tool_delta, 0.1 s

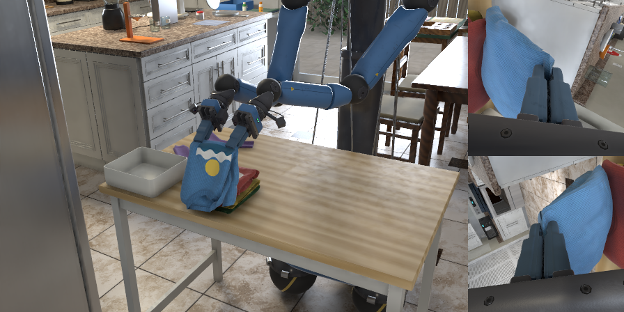R -116 535 1305, -36 49 -79, 25 87 43, 6. L -23 534 1251, -51 49 -70, -25 -87 -43, 7. Base. Camera 1505, -1 41 91, 100 3 0

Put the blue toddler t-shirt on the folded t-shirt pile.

R499520488499500500501 L498479489500500500501
